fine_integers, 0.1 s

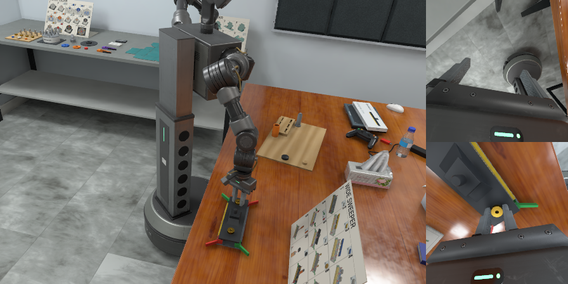R -171 -633 51, 0 -1 -100, -30 95 0, 25. L 401 477 191, 0 0 -100, 0 -100 0, 110. Base. Camera -897 -1430 975, 50 69 -53, 83 -55 7
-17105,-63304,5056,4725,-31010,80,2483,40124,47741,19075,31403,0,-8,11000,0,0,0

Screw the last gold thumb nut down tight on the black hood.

-17108,-63308,4566,-1559,-31410,16,0,40078,47630,19174,31415,1,-2,11000,-1,0,-1
